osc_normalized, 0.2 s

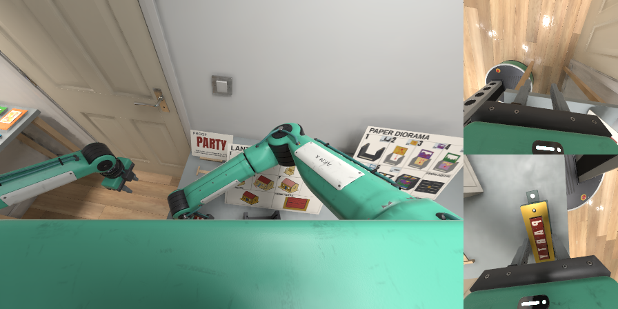R 288 163 47, 0 0 -100, -98 18 0, 45. L 397 403 143, -1 0 -100, 98 -18 -1, 42. Base. Head 0 58. Camera 124 4 812, 53 0 -85, 0 -100 0

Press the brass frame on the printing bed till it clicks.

[0.000, 0.000, 0.000, 0.000, 0.000, 0.000, 0.35, 0.000, 0.000, 0.000, 0.000, 0.000, 0.000, 0.24, 0.000, 0.000, 0.000, 0.000, 0.000]
